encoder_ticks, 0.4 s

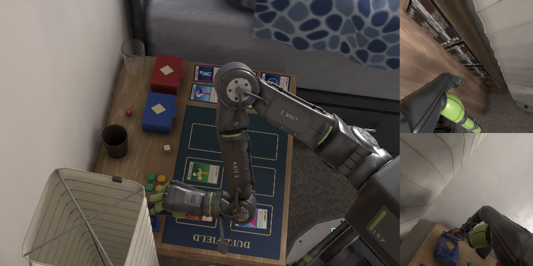R joints -47 130 13 132 13 -99 140, 465 -430 747, 51 -51 -69, 49 -48 73, 0, tips 15 40 124, 24 49 125, 6 52 125, -10 43 56, -22 42 51. L joints 94 -7 -57 60 43 -100 53, 586 -74 875, 0 0 -100, -100 0 0, 96, tips 15 12 123, 21 -106 124, 4 -106 125, -13 -107 122, -28 -104 102. Torso joints 138. Camera 696 18 1997, -32 -38 -87, -80 60 2
1516,3524,2190,3550,2200,920,3639,0,15,40,124,24,49,125,6,52,125,-10,43,56,-22,42,51,3119,1972,1396,2732,2538,912,2647,96,15,12,123,21,-106,124,4,-106,125,-13,-107,122,-28,-104,102,138

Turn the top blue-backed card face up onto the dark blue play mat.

1545,3516,2190,3556,2216,939,3621,0,17,55,119,22,43,123,6,45,122,-11,42,57,-21,41,52,3119,1972,1396,2732,2538,911,2647,96,15,12,123,21,-106,124,4,-106,125,-13,-107,122,-28,-104,102,138
